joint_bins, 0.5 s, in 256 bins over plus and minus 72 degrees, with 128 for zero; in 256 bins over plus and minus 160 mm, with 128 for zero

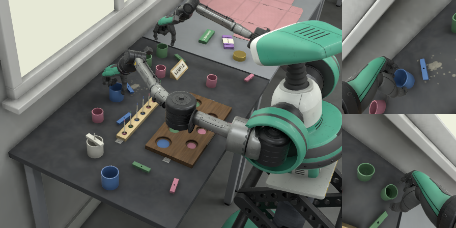R joints 86 40 -49 51 60 -65 3, 739 -385 73, 0 2 -100, 100 0 0, 44, tips 15 6 125, 15 87 125, 6 44 74, -10 41 66, -21 39 60. L joints 102 4 -90 43 68 -57 36, 746 -3 52, 0 0 -100, -99 17 0, 35, tips 15 -12 124, 15 -81 125, 6 -44 74, -10 -40 66, -21 -39 60. Torso joints 157. Base. Camera -69 1248 1191, 32 -69 -65, -88 -46 7

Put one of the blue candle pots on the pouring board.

128 128 128 129 128 128 128 117 128 128 128 128 128 128 128 128 128 128 128 128 128 128 128 132 133 129 139 127 122 133 50 129 116 127 129 139 127 128 128 124 128 128 124 129 127 124 128 128 128 128
